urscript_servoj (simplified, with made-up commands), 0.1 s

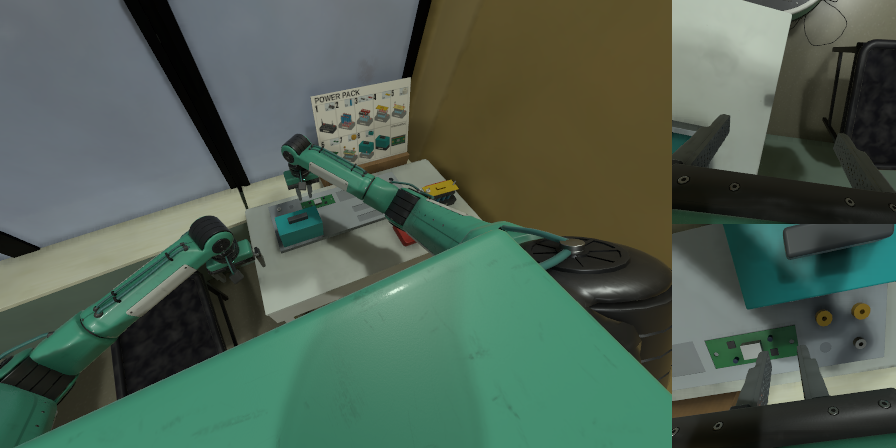R joints 47 16 -47 71 42 -98 38, 677 -150 846, -1 0 -100, 6 100 0, 28. L joints 43 34 -68 110 52 -96 67, 473 123 845, 0 0 -100, 0 100 0, 110. Torso joints 715. Base. Camera 121 -29 1494, 50 -23 -83, -41 -91 0
right: servoj([0.8267, 0.2851, -0.8116, 1.2352, 0.7376, -1.7111, 0.6670])
right: rq_move(191)
left: servoj([0.7486, 0.5867, -1.1792, 1.9259, 0.9056, -1.6756, 1.1662])
left: rq_move(0)
set_torso([0.715])
set_base([0.000, 0.000, 0.0000])

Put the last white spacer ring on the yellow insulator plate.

right: servoj([0.8715, 0.1493, -0.8439, 1.0602, 0.6902, -1.6364, 0.6637])
